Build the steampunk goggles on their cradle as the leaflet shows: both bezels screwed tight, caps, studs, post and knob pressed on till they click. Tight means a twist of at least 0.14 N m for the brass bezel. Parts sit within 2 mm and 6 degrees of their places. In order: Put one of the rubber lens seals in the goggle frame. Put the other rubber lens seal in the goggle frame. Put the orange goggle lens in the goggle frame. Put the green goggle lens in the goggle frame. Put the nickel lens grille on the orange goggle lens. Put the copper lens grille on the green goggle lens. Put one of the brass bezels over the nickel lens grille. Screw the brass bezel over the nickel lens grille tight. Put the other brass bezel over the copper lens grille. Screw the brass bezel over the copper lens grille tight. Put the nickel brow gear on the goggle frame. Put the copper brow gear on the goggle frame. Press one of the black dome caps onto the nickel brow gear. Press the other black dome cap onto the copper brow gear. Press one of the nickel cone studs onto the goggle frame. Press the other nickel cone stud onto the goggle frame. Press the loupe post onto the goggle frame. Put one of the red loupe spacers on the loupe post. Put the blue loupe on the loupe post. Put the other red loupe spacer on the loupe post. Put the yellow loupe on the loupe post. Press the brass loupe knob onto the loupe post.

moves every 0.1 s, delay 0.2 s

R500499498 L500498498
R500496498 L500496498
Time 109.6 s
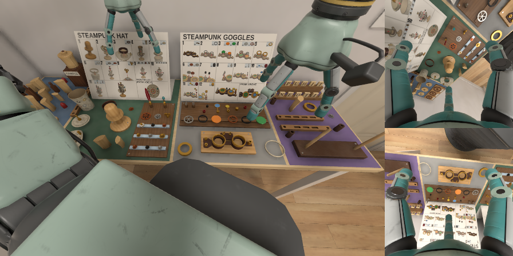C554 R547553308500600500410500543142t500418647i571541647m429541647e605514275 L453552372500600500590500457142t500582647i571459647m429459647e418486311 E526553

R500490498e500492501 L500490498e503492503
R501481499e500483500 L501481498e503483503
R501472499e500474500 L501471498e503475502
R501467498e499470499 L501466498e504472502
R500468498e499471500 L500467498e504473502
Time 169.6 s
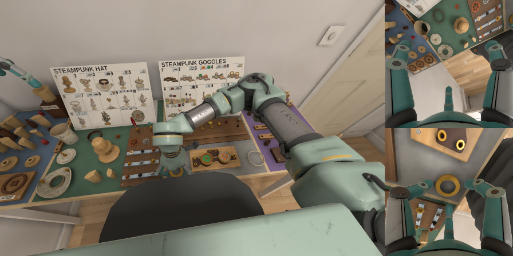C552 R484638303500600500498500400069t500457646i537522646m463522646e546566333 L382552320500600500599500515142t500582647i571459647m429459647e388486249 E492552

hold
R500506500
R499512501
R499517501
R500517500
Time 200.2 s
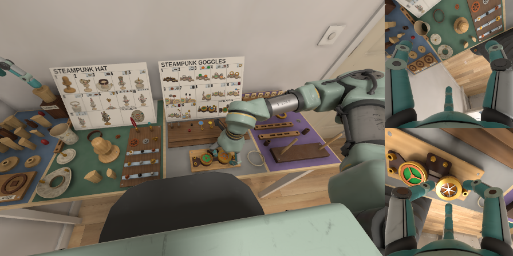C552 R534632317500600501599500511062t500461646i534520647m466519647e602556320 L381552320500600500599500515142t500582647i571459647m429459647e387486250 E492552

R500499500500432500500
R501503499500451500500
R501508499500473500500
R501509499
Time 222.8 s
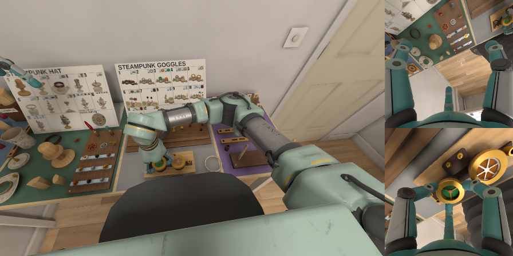C552 R466635308500600500543500410052t500468647i533518646m472517646e533578328 L382552320500600500599500515142t500582647i571459647m429459647e388486250 E492552

R502501500500574500500e502502500
R503501500500574500500e501501500
R503501500500574501500e503502500
R503501499500573501500e503506499
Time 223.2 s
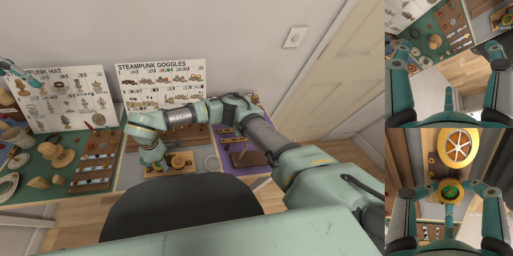C552 R466635308500600500464500407052t500468647i532518646m472517646e533578328 L382552320500600500599500515142t500582647i571459647m429459647e388486250 E492552

R503501499500573501500
R503501499500573500500
R503501499500570500500
R502501499500551500500
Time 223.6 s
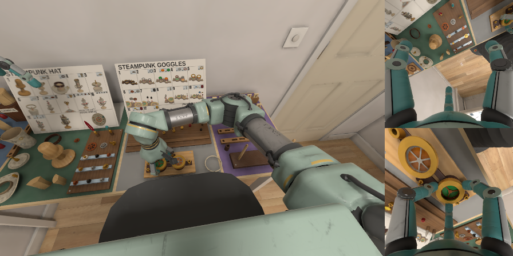C552 R466635309500600500407500462052t500468647i532518646m472517646e534579328 L382552320500600500599500515142t500582647i571459647m429459647e388486250 E492552

R502501499500529500500
hold
R501501499
hold
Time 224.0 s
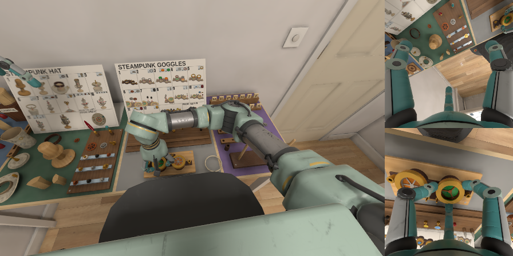C552 R467635309500600500403500524052t500468647i532518646m472517646e534585326 L382552320500600500599500515142t500582647i571459647m429459647e388486250 E492552

hold
Rt501511497i487491496m510493497
Rt500501500i499500500m501500500
Rt500499500i501501500m499501500
Rt500497500i502501500m498501500
Rt500497500i503501500m497501500
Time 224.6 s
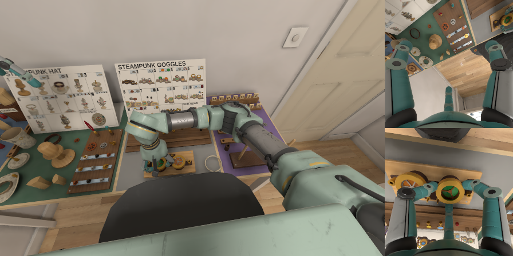C552 R467635309500600500404500526054t500467647i533519646m471517646e534586326 L382552320500600500599500515142t500582647i571459647m429459647e388486250 E492552

Rt500497500i503501500m497502500
hold
Rt500497500i499500500m498501500
Ri498499500
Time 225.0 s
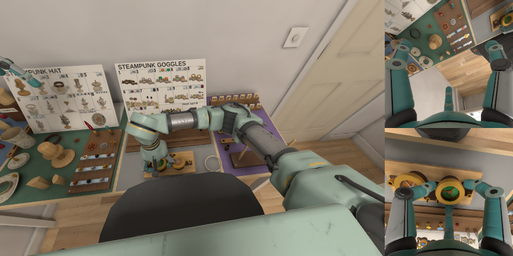C552 R467635308500600500404500527062t500463647i537520646m468519646e534586325 L382552320500600500599500515142t500582647i571459647m429459647e388486250 E492552

Rm499500500
R501495499m499500500
R500489498i499500500
R499487497500488501500
R499490497500466501500
R500494498500446500500
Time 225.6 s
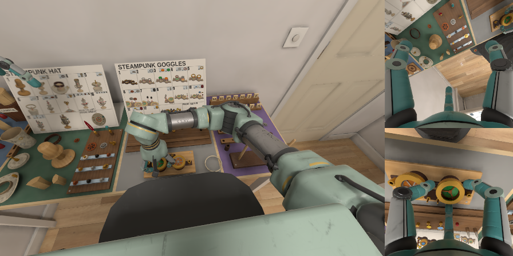C552 R467634308500600500404500527063t500461647i535520647m467519646e534585325 L382552320500600500599500515142t500582647i571459647m429459647e388486249 E492552

R501497499500434500500
R501498499500429500500
R501499499500428500500
R501499499500428500500
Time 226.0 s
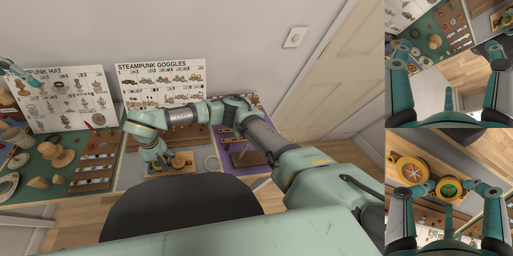C552 R466632308500600500402500479063t500461647i535520647m466519646e533579328 L382552320500600500599500515142t500582647i571459647m429459647e388486250 E492552

R501499499500428500500
R501498499500428500500
R501498500500428500500
R501498499500428500500
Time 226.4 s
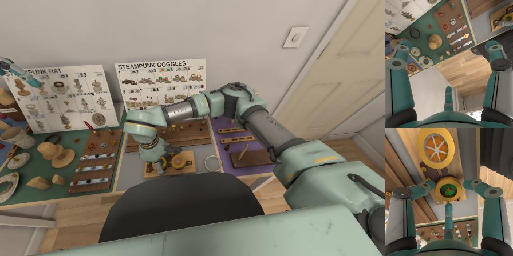C552 R466632308500600500448500415063t500461647i535520647m466519646e533570330 L382552320500600500599500515142t500582647i571459647m429459647e388486250 E492552

R501499500500428500500
R501499499500428500500
R502499499500427500500
R502498499500427500500
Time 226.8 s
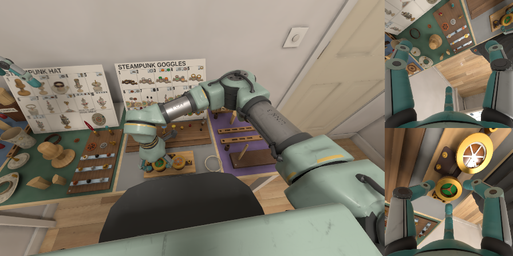C552 R466632308500600500526500404063t500461647i535520647m466519646e531561331 L382552320500600500599500515142t500582647i571459647m429459647e388486249 E492552

R501498499500427500500
R501498499500428500500e495484499
R501499499500428500500
R501499500500428500500
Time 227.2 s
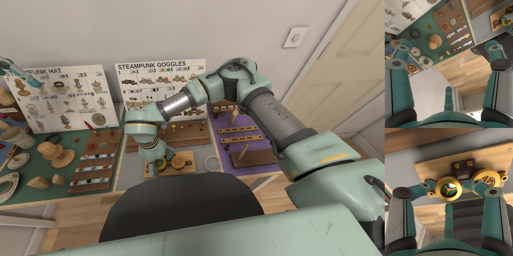C552 R466632308500600500589500454063t500461647i535520647m466519646e530553331 L382552320500600500599500515142t500582647i571459647m429459647e388486249 E492552

R501499499500428500500
R501499499500428500500
R501498499500427500500
R501498500500427500500
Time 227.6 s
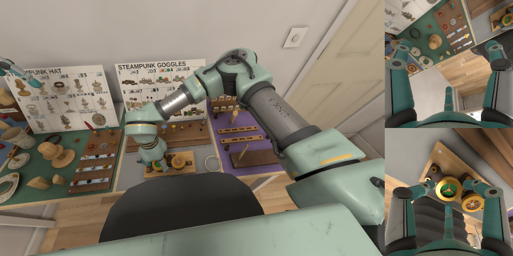C552 R466632308500600500595500532063t500461647i535520647m466519646e528548330 L382552320500600500599500515142t500582647i571459647m429459647e388486249 E492552

R502499500500427500500
R502499499500428500500
R501499499500428500500
R501500499500440500500
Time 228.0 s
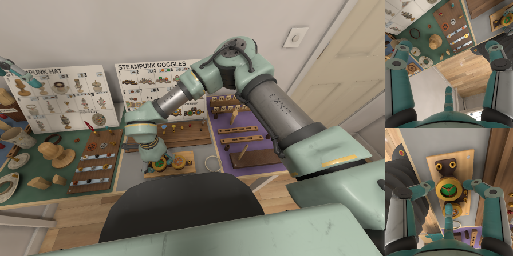C552 R466632308500600500541500591063t500461647i535520647m466519646e526542329 L382552320500600500599500515142t500582647i571459647m429459647e388486250 E492552

R501504499500461500500
R501507499
R501507499
R501504499
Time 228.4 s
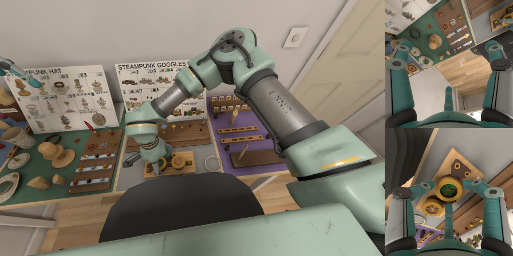C552 R466633308500600500471500596063t500461647i535520647m466519646e524539328 L382552320500600500599500515142t500582647i571459647m429459647e388486250 E492552

hold
R501500499
hold
hold
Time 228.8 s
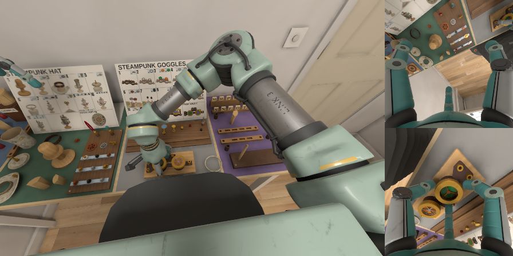C552 R466635308500600500468500595063t500461647i535520647m466519646e523540328 L382552320500600500599500515142t500582647i571459647m429459647e388486250 E492552

hold
Rt500505500i496498500m503498500
Rt500506500m504498500
Rt500506500i496498500
Rt500501499i496498500m500500501
Rt500502499i499499500m501499500
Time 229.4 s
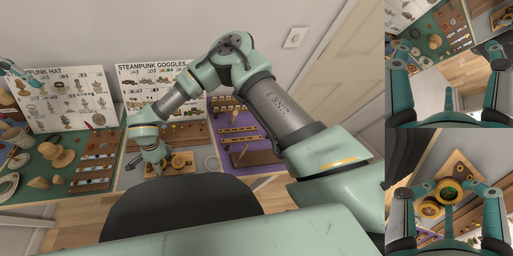C552 R466635308500600500468500595057t500464647i532519647m468518646e523540328 L382552320500600500599500515142t500582647i571459647m429459647e388486250 E492552

Rt500510497i490494497m511493497
R501499499500504500500t500518495i481489493m521488492
R501499499500523500500t500522493i475485489m526485489
R501498499500544500500t500521492
R501498500500561500500i475486489
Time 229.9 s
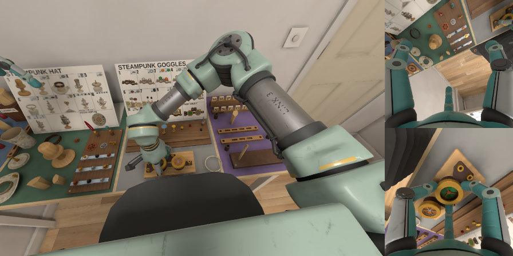C552 R466635308500600500471500596053t500467647i530517646m470518646e523540328 L382552320500600500599500515142t500582647i571459647m429459647e388486250 E492552

R501498500500569500500i475487489
R502499500500572500500
R502499500500573500500
R502499499500573500500e509520504
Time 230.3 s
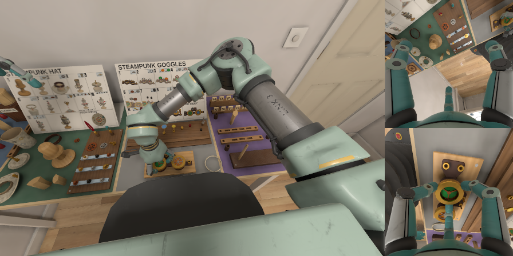C552 R466635308500600500535500594052t500467646i530517646m470518646e525543329 L382552320500600500599500515142t500582647i571459647m429459647e388486250 E492552

R502499499500573500500
R502499499501573500500
R502499499501572500500
R502499499500572500500
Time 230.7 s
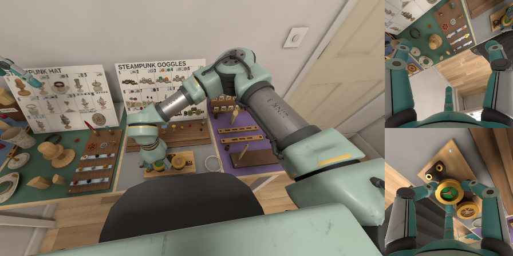C552 R466635308500600500592500539052t500467646i530517646m470518646e528548330 L382552320500600500599500515142t500582647i571459647m429459647e388486250 E492552

R502499499500572500500
R502499499500573500500
R502499499500573500500e507526500
R502499498500573500500
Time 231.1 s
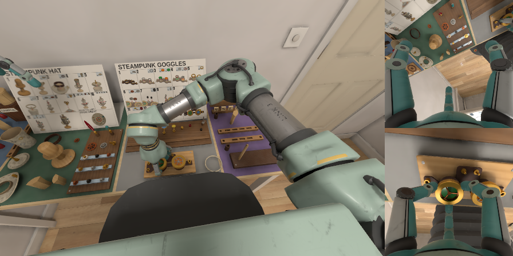C552 R466635308500600500592500460052t500467646i530517646m470518646e530555331 L382552320500600500599500515142t500582647i571459647m429459647e388486249 E492552

R501499498500573500500
R501499498500572500500t500520493i475488489m524485489
R501499498500572500500
R501499499500572500500
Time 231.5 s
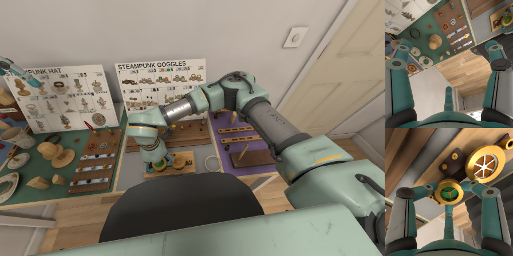C552 R466635308500600500523500403052t500467646i530517646m470518646e532565330 L382552320500600500599500515142t500582647i571459647m429459647e388486249 E492552

R501498499500573500500
R501498499500573500500
R501499499500573500500
R501499499500572500500
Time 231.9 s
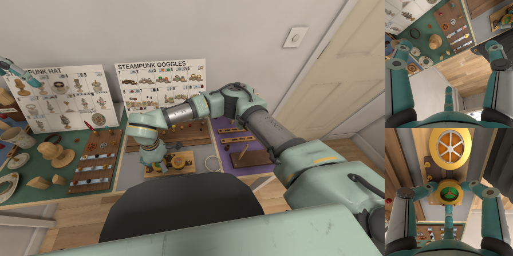C552 R466635308500600500454500411052t500467646i530517646m470517646e533571330 L382552320500600500599500515142t500582647i571459647m429459647e388486249 E492552

R501499499500572500500
R501498499500572500500e500529490
R501498499500569500500
R501499498500550500500
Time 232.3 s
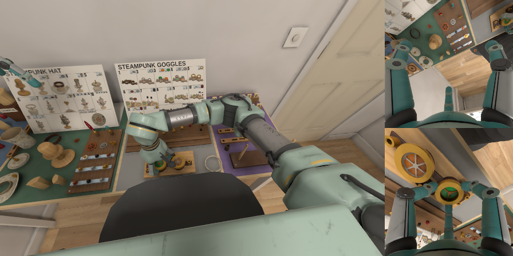C552 R466635308500600500402500483052t500467646i529518646m470517646e534582327 L382552320500600500599500515142t500582647i571459647m429459647e388486249 E492552

R501499499500528500500
Rt500519493m525486488
hold
hold
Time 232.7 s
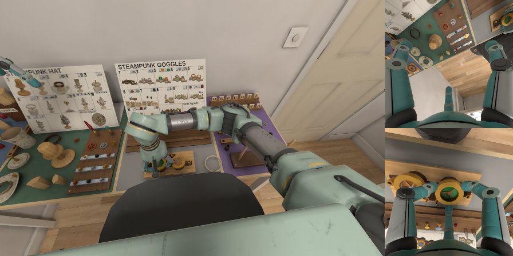C552 R466635308500600500403500525052t500467646i529518646m470517646e534587325 L382552320500600500599500515142t500582647i571459647m429459647e388486249 E492552

hold
Rt500510497i487493496m513493496
Rt500499500i499500500m500500501
Rt500498500i501501500m499501500
Rt500497500i502501500m498501500
R501499499t500497500i503502500m497501500
Rm498501500
Rt500498500i501501500
Rt500498500i501500500
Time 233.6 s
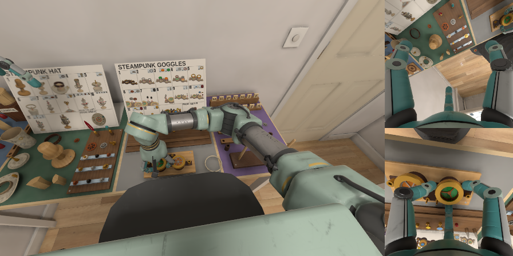C552 R466635308500600500404500526060t500463646i533520646m466519647e534587325 L382552320500600500599500515142t500582647i571459647m429459647e388486250 E492552

R501495499
R501489499
R501486499501488500500t500499500
R501489499501466500500
R501494499500446500500
R501498499500434500500
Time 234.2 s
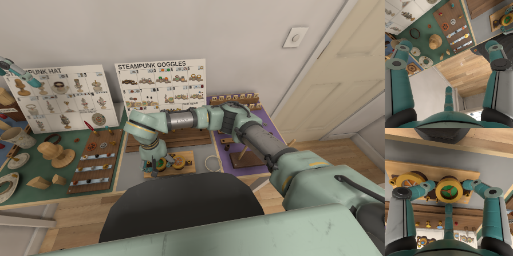C552 R466633308500600500403500524062t500461646i534520646m466520647e534585325 L382552320500600500599500515142t500582647i571459647m429459647e388486250 E492552

R501499499500430500500
R501499500500428500500
R501498499500428500500
R501498499500428500500
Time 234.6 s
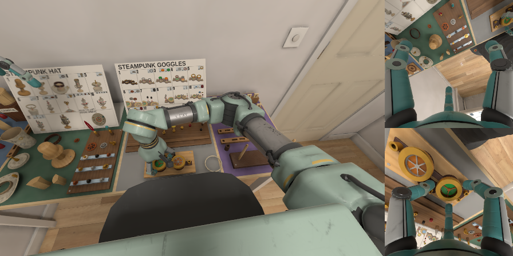C552 R466632308500600500408500460063t500461646i534520646m466520647e533577328 L382552320500600500599500515142t500582647i571459647m429459647e388486250 E492552

R501498499499428500500
R501498499499428500500
R501499500500428500500
R501499499500428500500
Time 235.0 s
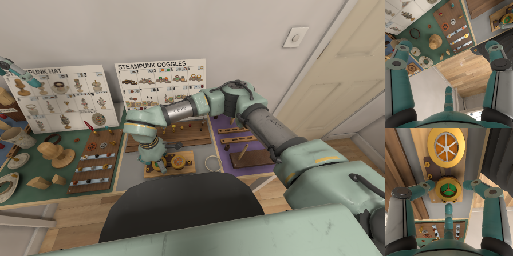C552 R466632308500600500476500403063t500461646i534520646m466520647e532566330 L382552320500600500599500515142t500582647i571459647m429459647e388486250 E492552

R501499499500427500500
R501498499500427500500e497480501
R501498500500427500500
R501498499500428500500
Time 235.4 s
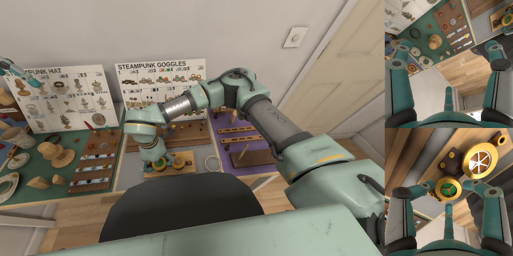C552 R466632308500600500545500411063t500461646i534520646m466520647e531560331 L382552320500600500599500515142t500582647i571459647m429459647e388486249 E492552

R501499499500428500500
R502499499500428500500
R502499499500428500500
R502498500500428500500
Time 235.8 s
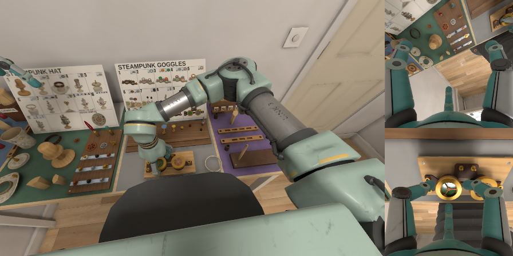C552 R466632308501600500596500472063t500461646i534520646m466520647e529553331 L382552320500600500599500515142t500582647i571459647m429459647e388486249 E492552

R501498499500427500500
R501498499499427500500
R501499499499427500500
R501499500500428500500
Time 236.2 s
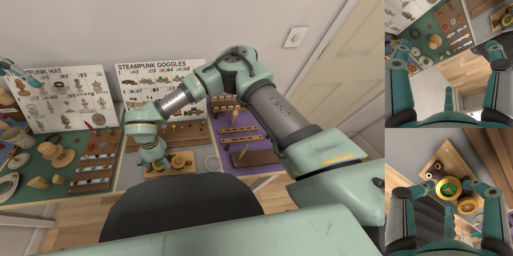C552 R466632308501600501586499551063t500461646i534520646m466520647e527546330 L382552320500600500599500515142t500582647i571459647m429459647e388486249 E492552

R501499500500428501500
R501499499500428500500
R501501499500440500500
R501506499500461500500
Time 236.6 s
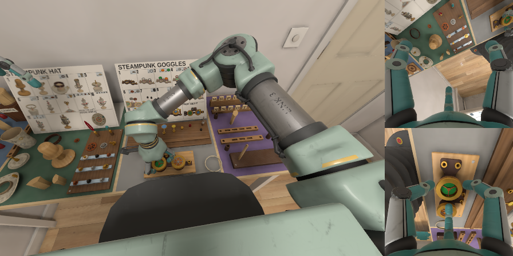C552 R466632308500600500522500598063t500461646i534520646m466520647e525541329 L382552320500600500599500515142t500582647i571459647m429459647e388486250 E492552

R501508499
R501508499
R501505499
hold
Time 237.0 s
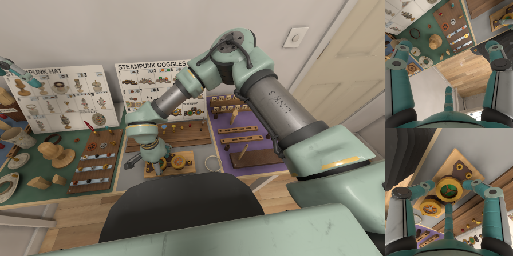C552 R466633308500600500469500595063t500461646i534520646m466520647e524539328 L382552320500600500599500515142t500582647i571459647m429459647e388486250 E492552

hold
hold
Rt500504500i497498500m504498500
Rt500505500i496498500
Ri496498500m504498500
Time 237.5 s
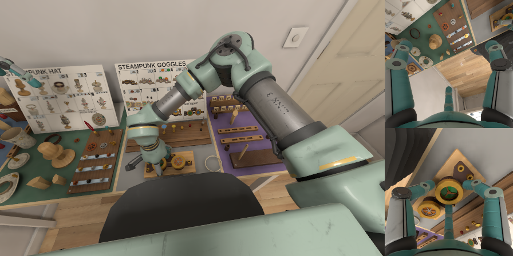C552 R466635308500600500468500595062t500461646i534519646m466519647e524540328 L382552320500600500599500515142t500582647i571459647m429459647e388486250 E492552

Rt500505500i496498500m504497500
Rt500503499i495497499m505497499
Rt500511497i486492495m514492495
Rt500518493i477486490m523487490
Rt500520493i475485489m525486489
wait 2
R501498499500504500500
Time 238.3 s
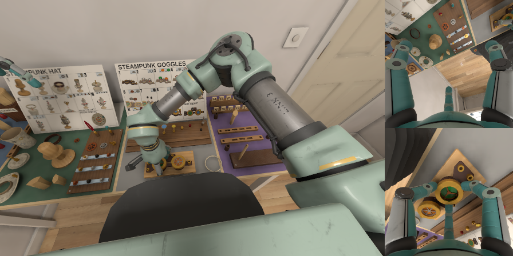C552 R466635308500600500468500595052t500466646i530517646m471517646e524540328 L382552320500600500599500515142t500582647i571459647m429459647e388486249 E492552

R501498499500522500500
R501498499500544500500
R501499499500562500500
R501499499500570500500e507519504
R501499499500572500500
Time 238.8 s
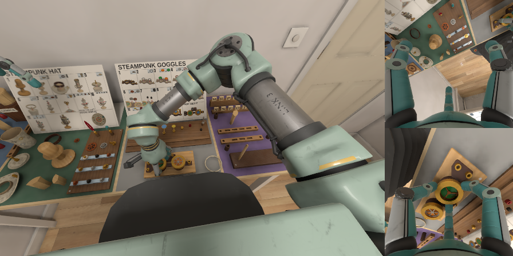C552 R466635308500600500487500599052t500466646i530517646m471517646e524541328 L382552320500600500599500515142t500582647i571459647m429459647e388486249 E492552

R501498499500572500500
R501498499500572500500
R502499499500573500500
R502499499501573500500
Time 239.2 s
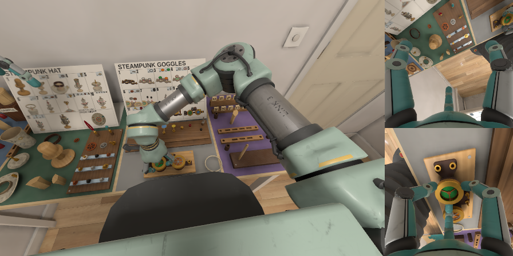C552 R466635308500600500561500579052t500466646i530517646m471517646e526546330 L382552320500600500599500515142t500582647i571459647m429459647e388486249 E492552

R502499499500573500500
R501499499500572500500
R501499499500572500500e507524501
R501499499500573500500
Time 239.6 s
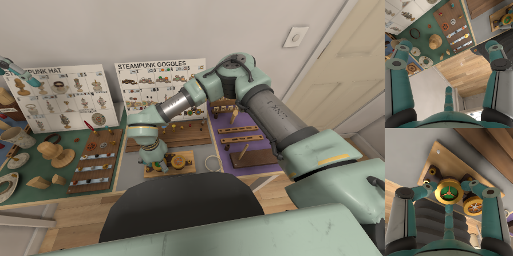C552 R466635308500600500600500509052t500466646i530517646m471517646e529552330 L382552320500600500599500515142t500582647i571459647m429459647e388486249 E492552

R502498499500573500500
R502499499500573500500m522486490
R502499499500572500500
R501499499500572500500
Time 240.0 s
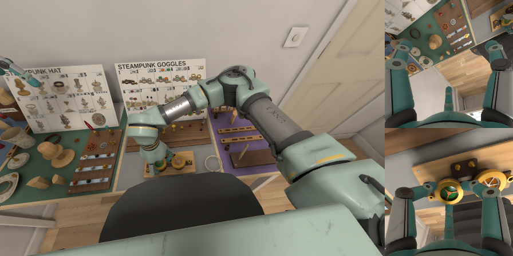C552 R466635308500600500568500426052t500466646i530517646m471517646e532562331 L382552320500600500599500515142t500582647i571459647m429459647e388486249 E492552

R501499499500573500500
R501499499500573500500
R501499499500573500500e503529494
R501499499500572500500
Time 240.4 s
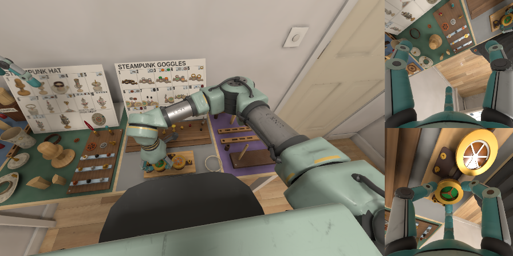C552 R466635308500600500503500400052t500466646i530517646m471517646e533568330 L382552320500600500599500515142t500582647i571459647m429459647e388486249 E492552

R501499499500572500500
R501499499500572500500
R501499499500573500500
R501499499500573500500
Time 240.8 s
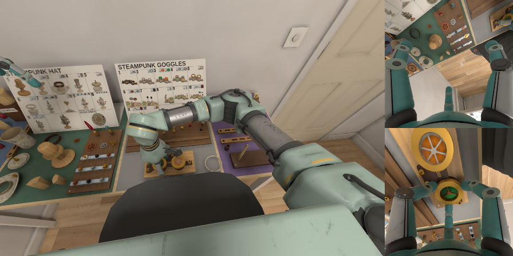C552 R466635308500600500429500429052t500466646i530517646m471517646e534577328 L382552320500600500599500515142t500582647i571459647m429459647e388486249 E492552

R501499498500569500500
R501499498500550500500
hold
R501498499
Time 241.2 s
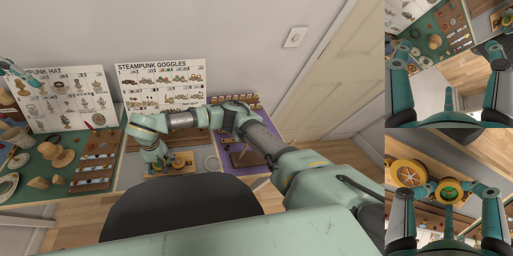C552 R466635308500600500401500511052t500466646i530517646m471517646e534587325 L382552320500600500599500515142t500582647i571459647m429459647e388486249 E492552

hold
hold
hold
Rt500510497i488492496m512493496
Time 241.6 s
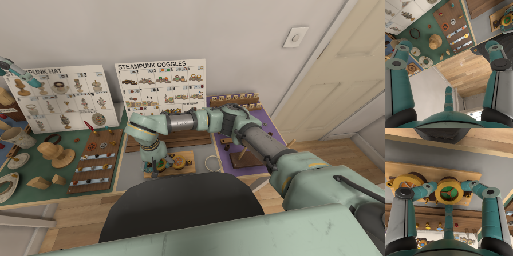C552 R466635308500600500404500526052t500466646i530517646m471517646e534587324 L382552320500600500599500515142t500582647i571459647m429459647e388486249 E492552

Rt500501500i499500500m501500500
Rt500498500i501501500m499501500
Rt500497500i502501500m498501500
Rt500497500i502501500m498501500
hold
Rm498501500
Rt500499500
R501496499
R501490499t500499500i501501500
R501487499500488500500
R501489499500466500500
